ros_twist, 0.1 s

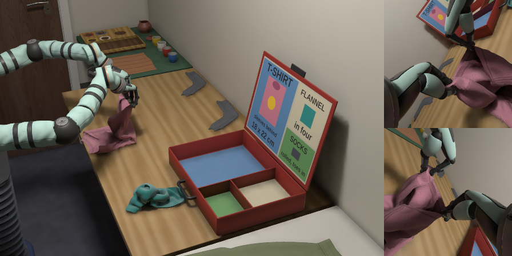R 713 -68 948, 14 0 -99, 88 45 12, 0, tips 11 42 104, 19 40 105, 3 37 105. L 716 48 953, 14 0 -99, -88 45 -12, 0, tips 13 -29 105, 18 -42 105, 3 -40 106. Base. Camera 272 -1792 1882, 32 80 -51, 92 -38 -2

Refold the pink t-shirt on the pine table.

right_twist: {linear: {x: -0.030, y: -0.004, z: -0.023}, angular: {x: 0.01, y: -0.26, z: -0.04}}
right_gripper: {position: 0.000}
right_thumb: {thumb_x: 0.000, thumb_y: 0.000, thumb_z: 0.000}
right_index: {index_x: 0.000, index_y: 0.000, index_z: 0.000}
right_middle: {middle_x: 0.000, middle_y: 0.000, middle_z: 0.000}
left_twist: {linear: {x: -0.030, y: -0.005, z: -0.028}, angular: {x: -0.04, y: -0.25, z: 0.00}}
left_gripper: {position: 0.000}
left_thumb: {thumb_x: 0.000, thumb_y: 0.000, thumb_z: 0.000}
left_index: {index_x: 0.000, index_y: 0.000, index_z: 0.000}
left_middle: {middle_x: 0.000, middle_y: 0.000, middle_z: 0.000}
cmd_vel: {linear: {x: 0.000, y: 0.000}, angular: {z: 0.00}}
